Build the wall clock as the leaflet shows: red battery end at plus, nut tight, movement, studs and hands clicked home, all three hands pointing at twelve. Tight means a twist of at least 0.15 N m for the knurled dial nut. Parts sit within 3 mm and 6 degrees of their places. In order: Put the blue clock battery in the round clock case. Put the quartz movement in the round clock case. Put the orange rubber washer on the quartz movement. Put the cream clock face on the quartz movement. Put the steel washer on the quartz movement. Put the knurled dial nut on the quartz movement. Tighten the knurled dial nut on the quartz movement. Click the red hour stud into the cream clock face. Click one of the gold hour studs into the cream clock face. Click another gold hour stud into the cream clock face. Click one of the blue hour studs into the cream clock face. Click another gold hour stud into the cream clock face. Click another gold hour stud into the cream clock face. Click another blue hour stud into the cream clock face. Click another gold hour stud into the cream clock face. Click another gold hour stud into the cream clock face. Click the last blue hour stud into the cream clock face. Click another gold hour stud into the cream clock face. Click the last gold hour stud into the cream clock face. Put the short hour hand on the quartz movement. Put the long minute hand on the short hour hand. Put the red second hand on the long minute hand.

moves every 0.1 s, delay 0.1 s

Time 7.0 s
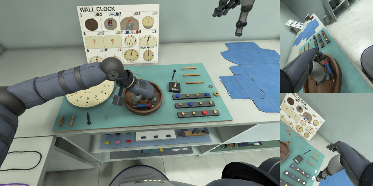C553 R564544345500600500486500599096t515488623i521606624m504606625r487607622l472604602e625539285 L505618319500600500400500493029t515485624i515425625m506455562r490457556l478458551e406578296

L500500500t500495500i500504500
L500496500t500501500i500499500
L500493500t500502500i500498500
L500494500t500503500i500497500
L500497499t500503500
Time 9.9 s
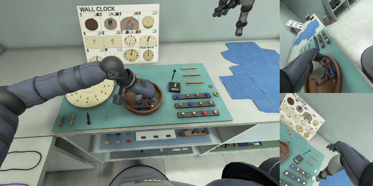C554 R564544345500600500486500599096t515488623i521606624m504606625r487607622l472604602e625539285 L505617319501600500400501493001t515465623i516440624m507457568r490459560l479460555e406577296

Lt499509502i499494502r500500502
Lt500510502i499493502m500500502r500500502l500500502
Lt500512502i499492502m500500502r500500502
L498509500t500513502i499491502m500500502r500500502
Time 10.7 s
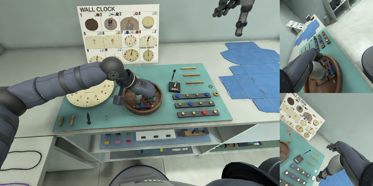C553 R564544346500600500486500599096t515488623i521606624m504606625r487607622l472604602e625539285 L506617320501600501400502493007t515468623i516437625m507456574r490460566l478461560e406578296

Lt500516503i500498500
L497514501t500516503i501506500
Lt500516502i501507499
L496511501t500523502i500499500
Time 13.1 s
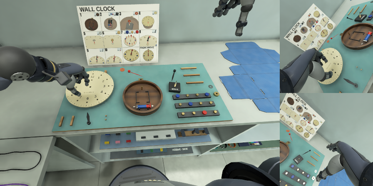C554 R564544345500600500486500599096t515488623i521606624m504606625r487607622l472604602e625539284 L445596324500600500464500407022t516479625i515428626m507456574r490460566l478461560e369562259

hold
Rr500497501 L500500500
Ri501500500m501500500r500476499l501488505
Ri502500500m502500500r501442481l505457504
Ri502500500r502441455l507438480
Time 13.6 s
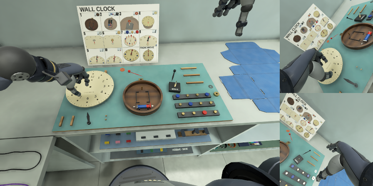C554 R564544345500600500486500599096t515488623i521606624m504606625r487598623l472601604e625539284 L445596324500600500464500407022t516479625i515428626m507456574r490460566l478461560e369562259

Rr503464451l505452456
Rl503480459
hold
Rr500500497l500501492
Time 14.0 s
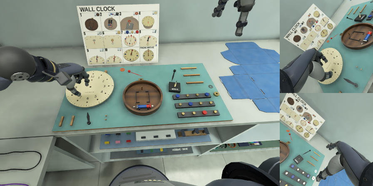C554 R564544345500600500487500599096t515488623i523606624m506606625r490539572l479538568e625539285 L445596324500600500464500407022t516479625i515428626m507456574r490460566l478461560e369562259

Rr500500498
R499501499r500500498
R496502499499499502500r500500498
R493504498497497504500
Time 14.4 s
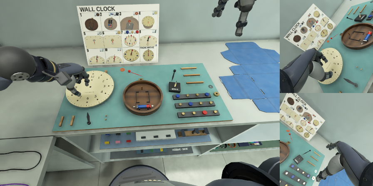C554 R564545345500600500486500599096t515488623i523606624m506606625r490539569l478539560e625539285 L445596324500600500464500407022t516479625i515428626m507456574r490460566l478461560e369562259

R490505497496496506500
R487507495495496508500r500501499
R484508493494495510500
R480508491493494512500r500501499
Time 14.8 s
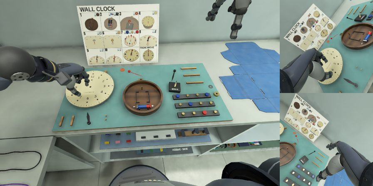C554 R559547344492599494481504598096t515488623i523606624m506606625r490539567l478539560e625540285 L445596324500600500464500407022t516479625i515428626m507456574r490460566l478461560e369562259

R478507490491494514500
R476506488489494516500
R475504486488494519500
R474500485487494521500
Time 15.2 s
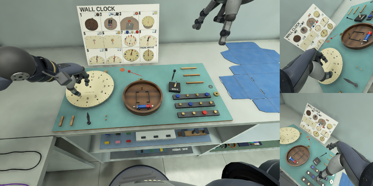C554 R551549340476595482473511596096t515488623i523606624m506606625r490540566l478539560e625543285 L445596324500600500464500407022t516479625i515428626m507456574r490460566l478461560e369562259

R474496484486495523500
R474492484484496525500
R476487485482497527500
R479481487481498528500
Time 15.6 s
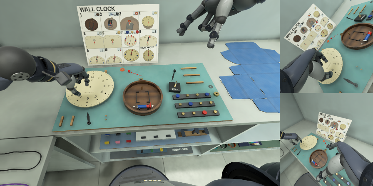C554 R537548331447574459458520589096t515488623i523606624m506606625r490540566l478539560e626547284 L445596324500600500464500407022t516479625i515428626m507456574r490460566l478461560e369562259

R482476490479500529500
R487471495477501530500
R493467501475503531500
R500466509473505532500
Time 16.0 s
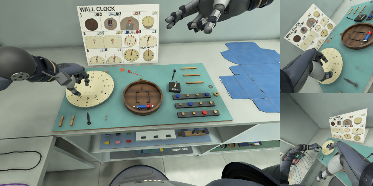C554 R528538326427537443449525582096t515488623i523606624m506606625r490540566l478539560e627552282 L445596324500600500464500407022t516479625i515428626m507456574r490460566l478461560e369562259

R507466517471507532500
R515468526468508531500
R521473533466509531500
R525480539463511530500
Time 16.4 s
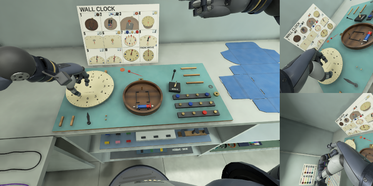C554 R530519333419468450441533574096t515488623i523606624m506606625r490540566l478539560e629557280 L445596324500600500464500407022t516479625i515428626m507456574r490460566l478461560e369562259

R527489543459512529500
R527500544454511527500
R525515542449510526500
R520531537446510524500
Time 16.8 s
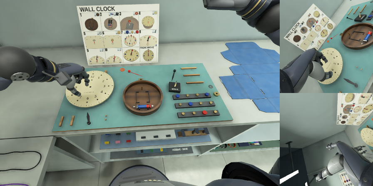C554 R542512353440420498435548559096t515488623i523606624m506606625r490540566l478539560e631560275 L445596324500600500464500407022t516479625i515428626m507456574r490460566l478461560e369562259

R516546530444510522500
R513558521443509521500
R510566513443509522500
R504565507444509524500
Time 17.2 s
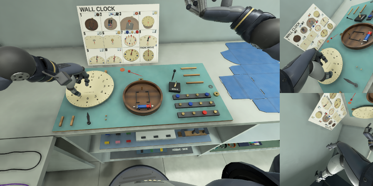C554 R551531370471434570422558523096t515488623i523606624m506606625r490540566l478539560e633558269 L445596324500600500464500407022t516479625i515428626m507456574r490460566l478461560e369562259

R495557505447508527500
R487543505453508529500
R483534506457510528500
R483532505457511526500e484520529
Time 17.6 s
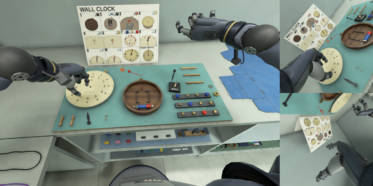C554 R551557373496498600405530496096t515488623i523606624m506606625r490540566l478539560e632560273 L445596324500600500464500407022t516479625i515428626m507456574r490460566l478461560e369562259

R487532501459511521500e483519527
R492534496461510515500e485515522
R496533491465509509500e487513517
R498530486468507506500e487514514
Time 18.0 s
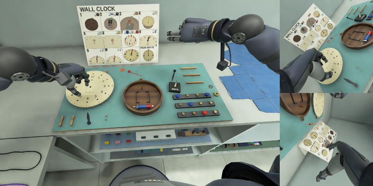C554 R545574373503557582400498505096t515488623i523606624m506606625r490540566l478539560e625568284 L445596324500600500464500407022t516479625i515428626m507456574r490460566l478461560e369562259

R499528483470505504500e489513511
R499524481472503503500e490511510
R499520480474501502500e490510509
R498516480477500501500e490511508
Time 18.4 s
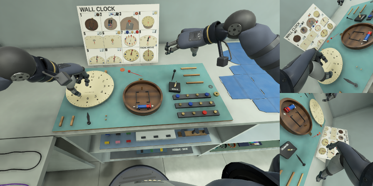C554 R545588365503587549401495514096t515488623i523606624m506606625r490540566l478539560e620573289 L445596324500600500464500407022t516479625i515428626m507456574r490460566l478461560e369562259

R498512481479500501500e491509507
R499509481482500501500e492508506
R499507483484499501500e494506505
R500505486487499500500e494505505
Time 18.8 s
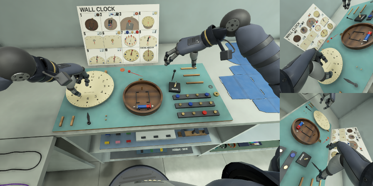C554 R544594355501598519401498515096t515488623i523606624m506606625r490540566l478539560e616577292 L445596324500600500464500407022t516479625i515428626m507456574r490460566l478461560e369562259

R499502489489499500500e495504504
R499502491492499500500e496503503
R500501494495499500500e497502502
R500501497497499500500
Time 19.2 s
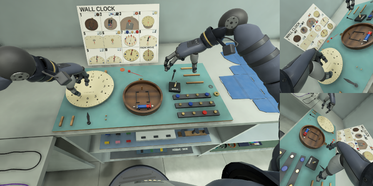C554 R544595350500600504401500514096t515488623i523606624m506606625r490540566l478539560e614579293 L445596324500600500464500407022t516479625i515428626m507456574r490460566l478461560e369562259

R500500499
hold
hold
R500502499t500501500i500498501m500499500
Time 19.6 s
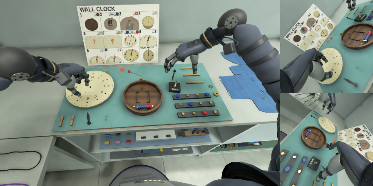C554 R544596349500600500401500513096t515488623i523606624m506606625r490540566l478539560e614579293 L445596324500600500464500407022t516479625i515428626m507456574r490460566l478461560e369562259

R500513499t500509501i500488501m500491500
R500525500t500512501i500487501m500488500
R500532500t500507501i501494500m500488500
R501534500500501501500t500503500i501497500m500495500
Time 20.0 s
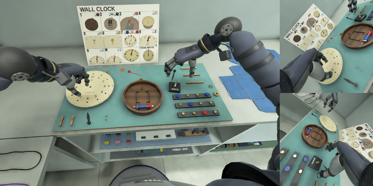C554 R544603348500600500401500513082t515498624i523593626m506596625r490540566l478539560e614581292 L445596324500600500464500407022t516479625i515428626m507456574r490460566l478461560e369562259

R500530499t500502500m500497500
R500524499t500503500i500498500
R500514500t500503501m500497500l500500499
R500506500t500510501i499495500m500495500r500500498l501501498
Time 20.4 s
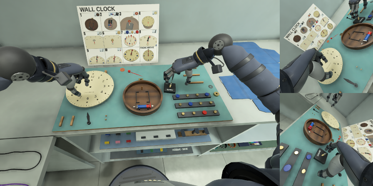C554 R544614348499600500401499514076t515500624i524592626m506592625r490540566l478539560e615586288 L445596324500600500464500407022t516479625i515428626m507456574r490460566l478461560e369562259

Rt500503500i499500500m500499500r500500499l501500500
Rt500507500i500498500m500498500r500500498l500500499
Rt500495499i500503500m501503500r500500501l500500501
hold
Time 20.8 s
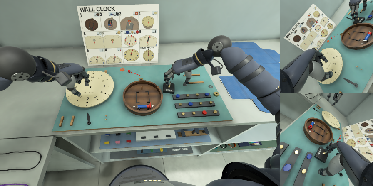C554 R544616348499600500401499514067t515507625i523589626m506589625r490540565l479539559e615586288 L445596324500600500464500407022t516479625i515428626m507456574r490460566l478461560e369562259

Rm500503500
hold
R499499500
R493493501
R487489501500501500500
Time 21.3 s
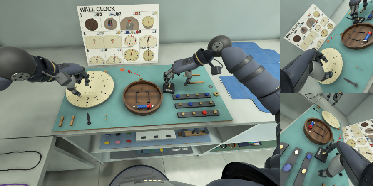C554 R543615348499600500401499514075t515502624i523592626m506592625r490540566l479539560e615586288 L445596324500600500464500407022t516479625i515428626m507456574r490460566l478461560e369562259

R485497501
R487507501500501499500
R491508501500501500500
R497504500
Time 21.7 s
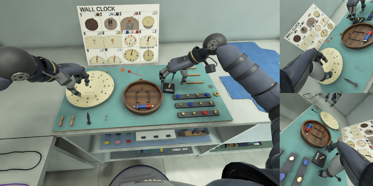C554 R538614349500600500401500515075t515502624i523592626m506592625r490540566l479539560e612587291 L445596324500600500464500407022t516479625i515428626m507456574r490460566l478461560e369562259

R499501500
R500500500
hold
hold
R499509500t500506500i500497500m500495500
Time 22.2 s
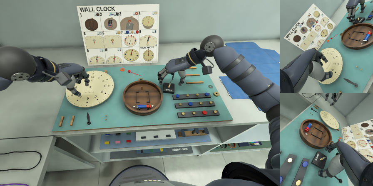C554 R537616349499600500401499516075t515502624i523592626m506592625r490540566l479539560e611588291 L445596324500600500464500407022t516479625i515428626m507456574r490460566l478461560e369562259

R499517500
R500517500t500506500i500497500m500495500
R500513500t500505500i500497500m500495500
R500507500t500505500i500497500m500495500
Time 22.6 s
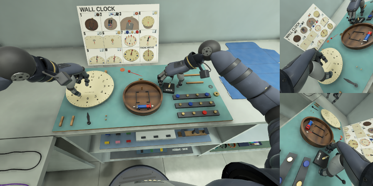C554 R537620349499600500401500516066t515507624i523589626m506588625r490540566l479539560e611590290 L445596324500600500464500407022t516479625i515428626m507456574r490460566l478461560e369562259

Rt500505500i500497500m500495500
Rt500504500i500497500m500495500
Rt500504500i500496500m500495500
Rt500499500m501500500
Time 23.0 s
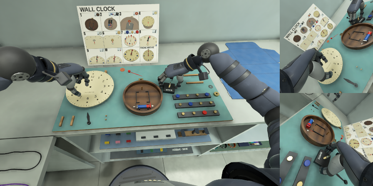C554 R537623349499600500401499516056t515512624i523586626m506582625r490540566l479539560e611590289 L445596324500600500464500407022t516479625i515428626m507456574r490460566l478461560e369562259

Ri500496500m500501500
Ri500496500
R500498500i500496500
R500491500t500506499i500498499m500497499
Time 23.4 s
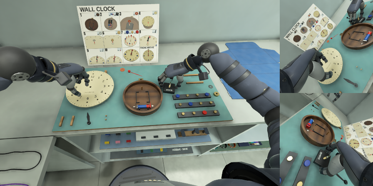C554 R537623349499600500401499516055t515511624i523581626m506582626r490540566l479539560e611590289 L445596324500600500464500407022t516479625i515428626m507456574r490460566l478461560e369562259

R498481499t501520498i500492499m500490498r500500498l500500498
R492471496500498500500t502532493i499486497m500485496r500500497
R483467493500495500500t503534492i499483497m500484496r500500497l501500497
R467476486500493499500t503535491i498481497m499482495r500500497
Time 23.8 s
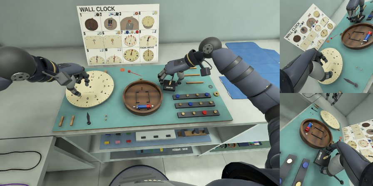C554 R535615348499600500401499515050t515514624i524580625m506580625r490540564l479539558e610588292 L445596324500600500464500407022t516479625i515428626m507456574r490460566l478461560e369562259

R454489480500492499500r500500497l501501497
R449496478500492500500r500500497
R452499480500492501500r500500497l500500498
R459505482500493500500r500500497l500500498
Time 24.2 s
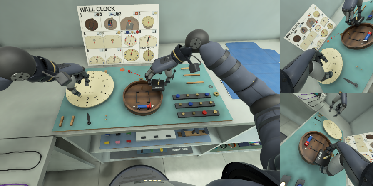C554 R518609341500600500400500503050t515514624i523579625m505579625r490540561l479540555e601589300 L445596324500600500464500407022t516479625i515428626m507456574r490460566l478461560e369562259

R467511485500494500500
R480516491500496501500r500501498l500501498
R491518496500498501500
R498513498
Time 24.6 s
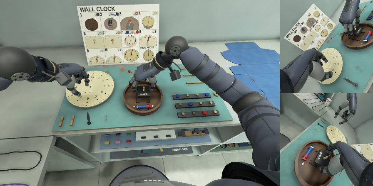C554 R504613335500600500400500494050t515514624i523579625m505579625r490540558l479540553e592593303 L445596324500600500464500407022t516479625i515428626m507456574r490460566l478461560e369562259

R500506499t502535491r499501499l500501499
R500501500500500500500
hold
Rr500502499
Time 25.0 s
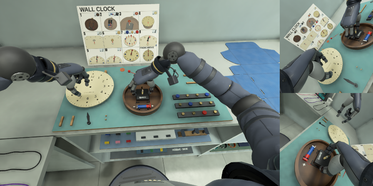C554 R503616334500600500400500494050t515514624i523579625m505579625r490542557l478542551e591595302 L445596324500600500464500407022t516479625i515428626m507456574r490460566l478461560e369562259

hold
hold
R501501500
R501503500
R501506500
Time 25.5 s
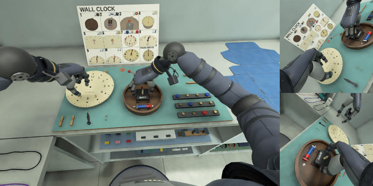C554 R503617334500600500400500494050t515514624i523579625m505579625r490543556l478542551e591595302 L445596324500600500464500407022t516479625i515428626m507456574r490460566l478461560e369562259

R500508500
R500506500
hold
hold
